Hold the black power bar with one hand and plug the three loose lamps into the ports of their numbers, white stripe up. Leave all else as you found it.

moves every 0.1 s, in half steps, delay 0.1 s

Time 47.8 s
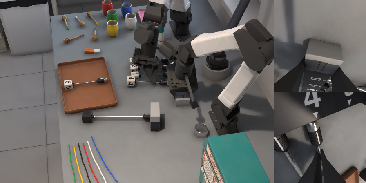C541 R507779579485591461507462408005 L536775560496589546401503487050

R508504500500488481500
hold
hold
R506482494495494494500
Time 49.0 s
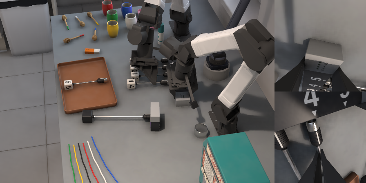C541 R508779578495590457508458410005 L536775560496589546401503487050

hold
R504482489491502503500 L535540446474498484500
R512478487488500498500 L548548431469498480500
R517478486489500496500 L550550427467498479500
R519480487
R521486492492500498500 L543552428466496481500
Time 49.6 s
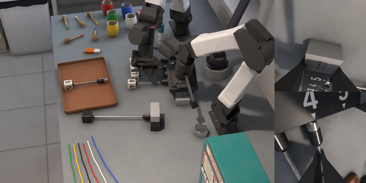C541 R509778578496590457507457410005 L537775560497589546401503487050

R525490499496500499500 L537550428465494483500
R536494505500496494500 L529550427466490487500
R551494510502494488500 L520548429465488491500
R555496511502492486500 L518548428
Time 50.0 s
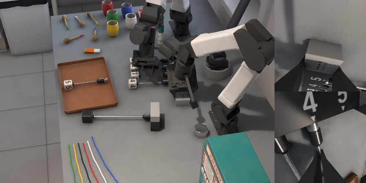C541 R510778578495590457507458410005 L537775560497589546401503487050

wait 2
R557502518503490484500 L520548441472488489500
R560508529507488483500 L519546451478490489500
R564514538512488483500 L519546453481490488500
R564518549516486482500
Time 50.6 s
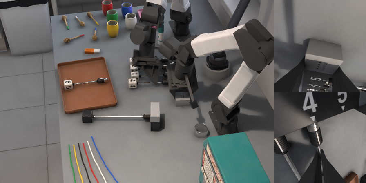C541 R510778579494590457507458410005 L536775560496589546401503487050

R569522555519486481500 L518546455
R574522558519486479500 L516544455480488490500
R579518556518484476500 L512542455480486492500
R582514553516484474500 L508542454479486494500
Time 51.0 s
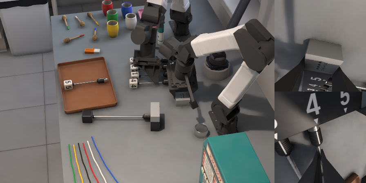C541 R511779579495591458507458409005 L536775560496589546401503487050

R579504537510484474500 L508542454
R576492519502486473500 L508542454479484494500
R574490517
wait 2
R592504533510480461500 L491544447472480502500
R615512548520476448500 L473546439467474511500
R649510567525472432500 L454546431464466520500
R682504583529470419500 L436542428462460528500
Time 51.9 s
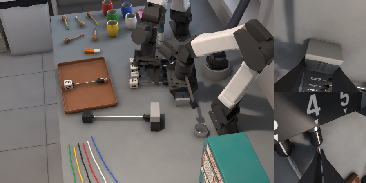C541 R511779580495591458507458409005 L536775560496589546401503487050

R697500586528468416500 L419538423462454534500
R709498588529466413500 L403536420460446542500
R729490593534462402500 L386530415459438550500
R745484601537456388500 L374526413458434556500
R753488603534452383500 L372524412459432559500
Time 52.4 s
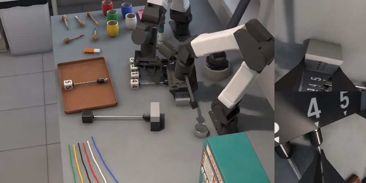C541 R512780581498591460507460409005 L536775559496589544401502486050

R755490604529452379500 L372524414
R753490609527462385500
R751486615531472392500
R753486622545478395500
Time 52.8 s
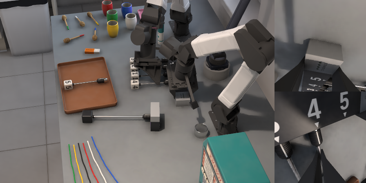C541 R513780581500591459509459409005 L536775559495590544401502485050

R754482626561478391500
R748476618559466389500
R750472613553456382500
R750468606540458383500
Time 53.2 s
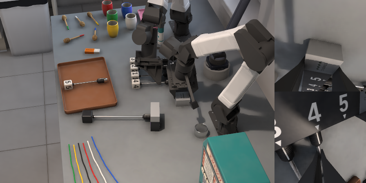C541 R514780581500592461506461408005 L536775559495590544401502485050

R748468604527464387500
R747468601523468390500
hold
hold
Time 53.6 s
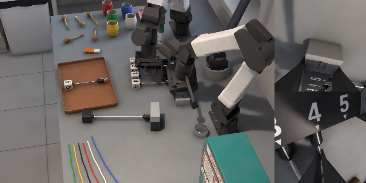C541 R514780581501592460507461408005 L536775559495590544401502485050

R712486580522472402500 L390522428464448548500
R677502559517478417500 L411520441469460539500
R642510542512482433500 L437522453475472528500
R607514527508488448500 L466524462478484516500
R572516516505492464500 L493524469482494505500
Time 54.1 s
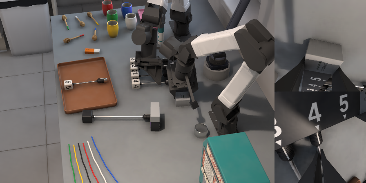C541 R513779579499590457505457410005 L536775561496588547401502487050

R537514503501498477500 L516524476485504493500
R500514492498504493500 L530524476487510488500
R470512482494508505500 L539524476488514486500
R454510480493512510500 L543524476488516484500
R448508480491512514500 L543526476486516483500
R448508480
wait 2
R474498484493506510500 L519504491494510492500
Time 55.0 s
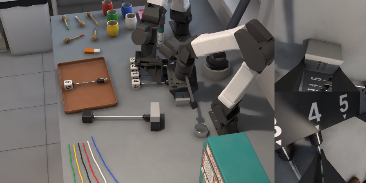C541 R512779579498590456504456410005 L537775561497588547401502489050

R491490489493502508512 L504486508502508501516
R497488489 L500480513504506501500
hold
R497488491 L500480513506506502500
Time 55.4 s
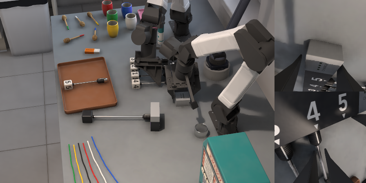C541 R512779578498590456505456410017 L537774561497588547401502489066

R496484492
R499468496495500503500
R502450501494496498504 L501484509504506501503
R501430511 L498480506504504501500
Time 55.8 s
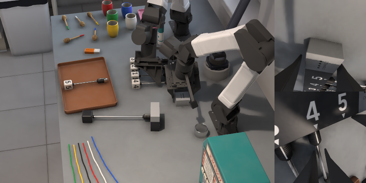C541 R512779578497589455505456411017 L536774561497588547401502489069

R496416520497494497506 L499478497504502501500
R481420521499494496500 L508482481503504499500
R461436524506492495503 L518490464501504496500
R435454522508490496500 L520496456
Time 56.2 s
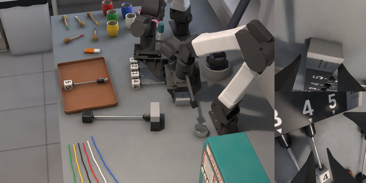C541 R510771580498589455506455411028 L537773560497588548401502489069

R415466518509488497503 L522502456499506496500
R398478512509484497500 L525510466498508493500
R389490514511482497500
R389496514511480497500
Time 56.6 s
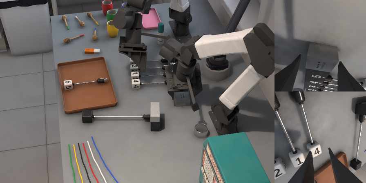C541 R495764580496590456507456410031 L537772556496588548401501489069

R390500512509480497503
R388512509508480496500
R389528508508482496500
R391542508508482496500
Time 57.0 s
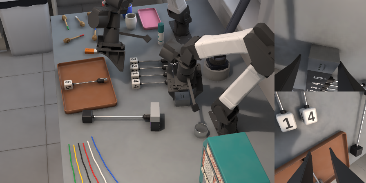C541 R475763580495591458513459410034 L537772556497588548400502491069

R393550509
R401552507506484495500
R412546506506486495500
R433538507504486495500
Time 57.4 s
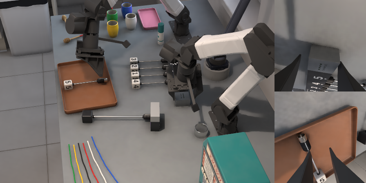C541 R457769579495592460517461409034 L537772556498588548400502491069

R456528507
R481520507
R500516508
hold
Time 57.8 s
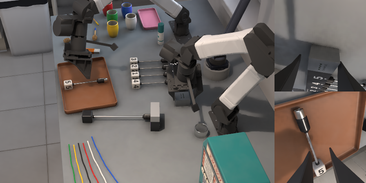C541 R448771579495592460521462410034 L537772556498588548400502491069

hold
R495506509501498503495 L504510495501502498500
R479498508498500514487 L494514498502502501500
R472506508497506516500 L489518496499500502500
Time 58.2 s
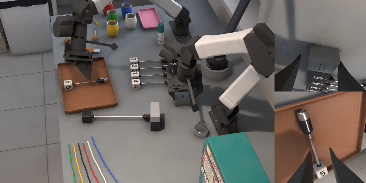C541 R448770579495592460521462410023 L537772555497588548400502491069

R470522508500510515496 L485520493496500505500
R472550508503510509500 L483520493496498505500
R475570507505510506500 L484518491496498505497
R479570506503508503500 L486518491496498505500
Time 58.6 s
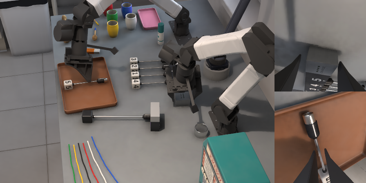C541 R447775580493592461521463409017 L537773555497588548400502491069

R485566508 L488518492
R487558509 L490516491
R489552509
hold
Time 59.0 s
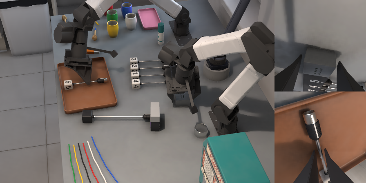C541 R446778580492592461520463409016 L536774555496588547401501490066

R489552509506504500483 L492512493497500503460
L494512494497500503460
L494512494497500503460
L494512494497500503490
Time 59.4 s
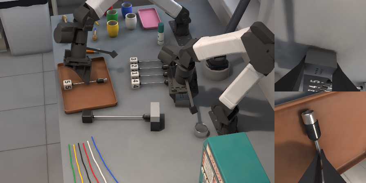C541 R446778580491591460520463409004 L536774555496588547401501490050

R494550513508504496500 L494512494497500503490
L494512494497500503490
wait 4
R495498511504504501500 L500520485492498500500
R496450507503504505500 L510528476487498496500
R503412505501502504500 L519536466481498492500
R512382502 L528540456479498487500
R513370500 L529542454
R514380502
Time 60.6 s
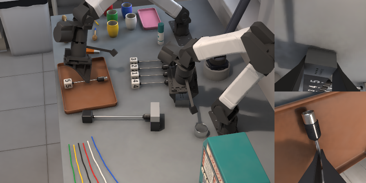C541 R446775580492592461520463409004 L536774555496588547401501490050

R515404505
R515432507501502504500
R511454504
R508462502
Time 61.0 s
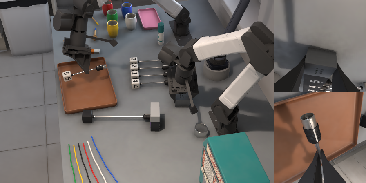C541 R447765580491591460520463410004 L536774554496588547401501490050

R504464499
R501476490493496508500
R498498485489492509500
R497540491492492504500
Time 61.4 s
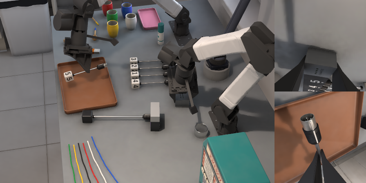C541 R448765580492592461520463409004 L536774554496588547401501490050

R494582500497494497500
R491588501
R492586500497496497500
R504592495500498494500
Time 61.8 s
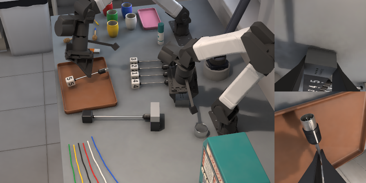C541 R448772581493592461521463409004 L536774554496588547401501490050

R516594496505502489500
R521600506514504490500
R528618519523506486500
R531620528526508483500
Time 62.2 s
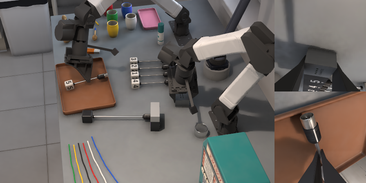C541 R448776579492591459522462410005 L536774554496588547401501490050

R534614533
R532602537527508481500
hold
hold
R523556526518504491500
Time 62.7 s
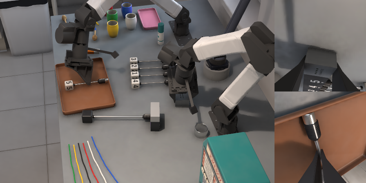C541 R448779579492591459521462410005 L536774554496588547401501490050

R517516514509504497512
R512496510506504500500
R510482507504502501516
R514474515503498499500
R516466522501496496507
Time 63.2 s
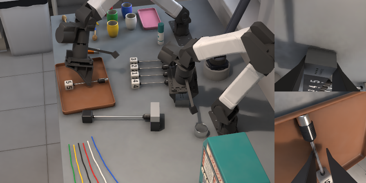C541 R448778578491590458521460411022 L536774554496588547401501490050

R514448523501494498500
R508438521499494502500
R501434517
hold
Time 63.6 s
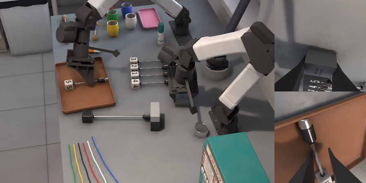C541 R449777579493591459521461410029 L536774554496588547401501490050

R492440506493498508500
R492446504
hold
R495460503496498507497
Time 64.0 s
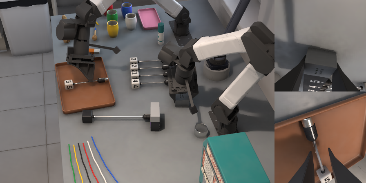C541 R449774580493591459522461411029 L536774554496588547401501490050

R493492510503500503500
R488524517510500501494
R474534511509502505500
R459538504505502510496
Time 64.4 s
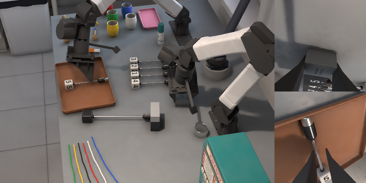C541 R449774580493591459522461411020 L536774554496588547401501490050

R463552505506502508500
R472560510506502506500
R476554509
R479544508
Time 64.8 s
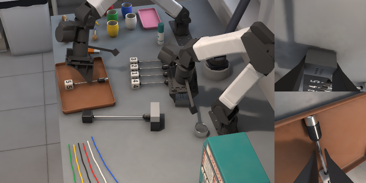C541 R447778581492592461521463409016 L536774554496588547401501490050

R479544508505500506483
hold
R486544510506500502500
hold
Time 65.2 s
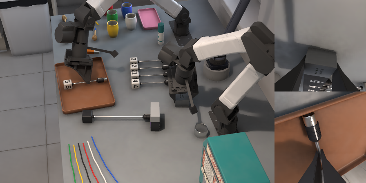C541 R446778580491591460522463410004 L536774554496588547401501490050

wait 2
R490494512503500505500 L529536459
R495448511502500507500 L533532460479498485500
R503414505500502506500 L540538452476498482500
R512388502 L549544442473498479500
R513376498 L550544440471498479500
R511378499
R511400499498504508500
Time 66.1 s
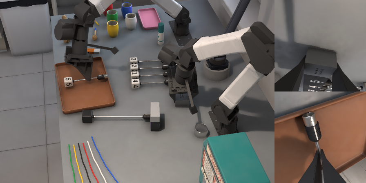C541 R447773581492592461522464409004 L536774554497588547401501490050

L547544441
hold
R508462502
hold
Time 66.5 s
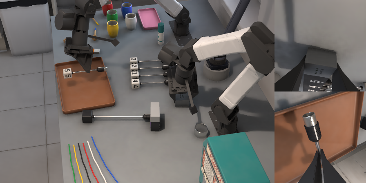C541 R448765581490591460522463410004 L536775554497588547401502490050

R503462497 L547544441
R507466490499504510500
R518470483496508511500
R548464473496512513500
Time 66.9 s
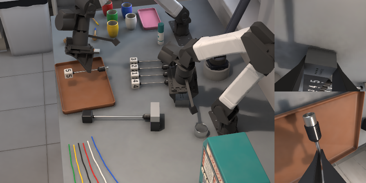C541 R449765581491592461521464409004 L536775554497588547401502490050

R580454464494516513500
R602444454493520515500
R609436446491522516500
R607444445490526518500
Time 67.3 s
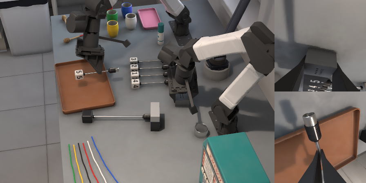C541 R461765579490593463519465408004 L536775554497588547401502490050

R606458449491528516500
R604486455492528512500
R601510456493528510500
R596528459491526510500
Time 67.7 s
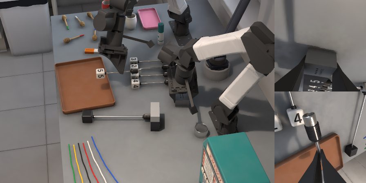C541 R480760572485592463515465407004 L536775554497588547401502490050

R587538462
R569538467488520511500
R548536473
R529546480491516510500
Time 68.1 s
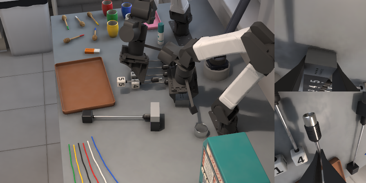C541 R498769569484593466510467406004 L536775554497588547401502490050

R517554486496512507500
R504544489
R497532489
hold
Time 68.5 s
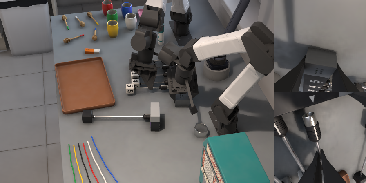C541 R504777569482593467506468406004 L536775554497588547401502490050

R496520492499506504500
hold
hold
R508522494498496499500
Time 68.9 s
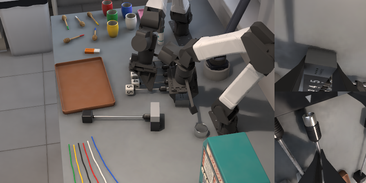C541 R504778568481592466505466406004 L536775554497588547401502490050

R516522490495492496500
R517506484489494495500
R518486483486496498500
R511480485487500500500
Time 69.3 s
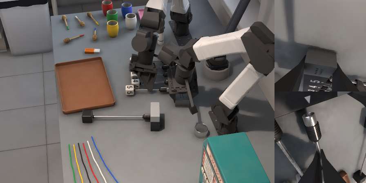C541 R504778568482592464505465407004 L536775554497588547401502490050

R504480489490502505500
hold
hold
hold
